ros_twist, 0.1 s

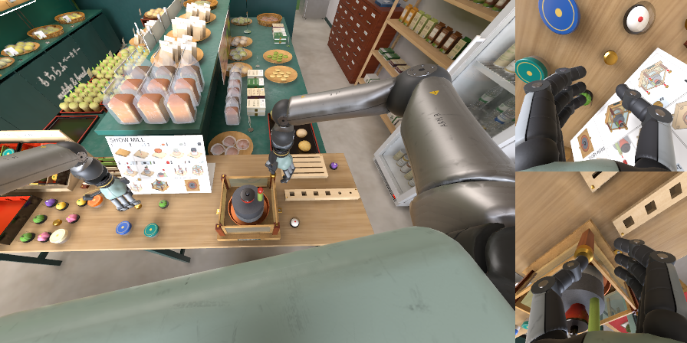R 502 -181 177, -2 -5 -100, -64 -77 5, 36, tips 0 -27 145, 23 26 146, 0 27 147, -23 26 147. L 545 476 105, -1 0 -100, 94 34 -1, 41, tips 0 30 145, 23 -28 146, 0 -29 146, -23 -28 146. Base. Camera 125 -12 806, 54 -11 -83, -19 -98 0

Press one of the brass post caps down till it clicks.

right_twist: {linear: {x: -0.003, y: 0.005, z: -0.044}, angular: {x: 0.00, y: 0.00, z: 0.00}}
right_gripper: {position: 0.036}
right_thumb: {thumb_x: 0.000, thumb_y: 0.000, thumb_z: 0.000}
right_index: {index_x: 0.000, index_y: 0.000, index_z: 0.000}
right_middle: {middle_x: 0.000, middle_y: 0.000, middle_z: 0.000}
right_ring: {ring_x: 0.000, ring_y: 0.000, ring_z: 0.000}
left_twist: {linear: {x: -0.004, y: 0.000, z: 0.002}, angular: {x: 0.00, y: 0.00, z: 0.00}}
left_gripper: {position: 0.041}
left_thumb: {thumb_x: 0.000, thumb_y: 0.000, thumb_z: 0.000}
left_index: {index_x: 0.000, index_y: 0.000, index_z: 0.000}
left_middle: {middle_x: 0.000, middle_y: 0.000, middle_z: 0.000}
left_ring: {ring_x: 0.000, ring_y: 0.000, ring_z: 0.000}
cmd_vel: {linear: {x: 0.000, y: 0.000}, angular: {z: 0.00}}
